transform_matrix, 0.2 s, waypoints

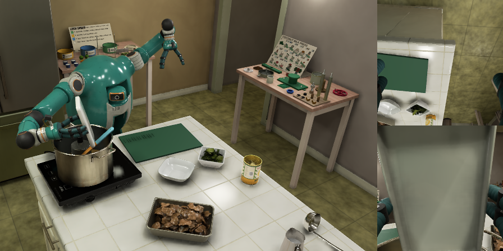R 490 -548 340, 59 77 25, 79 -61 -1, 109, tips 0 -65 146, 12 61 147, -12 61 147. L 279 309 306, 28 -11 -95, 35 94 0, 126, tips 0 75 145, 12 -74 146, -12 -74 146. Base. Camera 1594 -1388 1115, -49 71 -50, 80 59 6
right matrix: -0.145 0.793 0.592 0.490 -0.200 -0.609 0.767 -0.548 0.969 -0.007 0.247 0.340; gripper: 0.109; thumb: 0.000 -0.065 0.146; index: 0.012 0.061 0.147; middle: -0.012 0.061 0.147
left matrix: -0.894 0.346 0.284 0.279 0.329 0.938 -0.106 0.309 -0.303 -0.001 -0.953 0.306; gripper: 0.126; thumb: 0.000 0.075 0.145; index: 0.012 -0.074 0.146; middle: -0.012 -0.074 0.146
base: 0.000 0.000 0.000

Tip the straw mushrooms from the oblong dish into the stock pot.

right matrix: -0.114 0.802 0.587 0.494 -0.134 -0.598 0.790 -0.539 0.984 0.011 0.176 0.353; gripper: 0.094; thumb: 0.000 -0.041 0.148; index: 0.012 0.040 0.149; middle: -0.012 0.041 0.149
left matrix: -0.894 0.346 0.284 0.278 0.329 0.938 -0.106 0.309 -0.304 -0.001 -0.953 0.306; thumb: 0.000 0.074 0.145
